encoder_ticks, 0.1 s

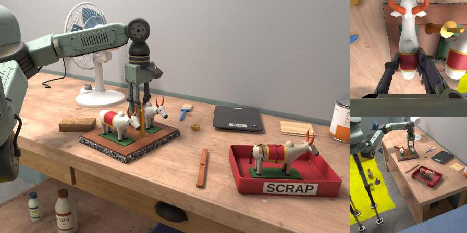R joints -44 109 74 99 68 102 44, 694 -80 86, 0 0 -100, -97 24 0, 38. Torso joints 582. Base. Camera -98 -557 417, 85 38 -36, 42 -91 2
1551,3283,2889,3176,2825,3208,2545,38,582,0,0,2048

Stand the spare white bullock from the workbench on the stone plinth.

1550,3281,2890,3179,2827,3206,2544,60,582,0,0,2048
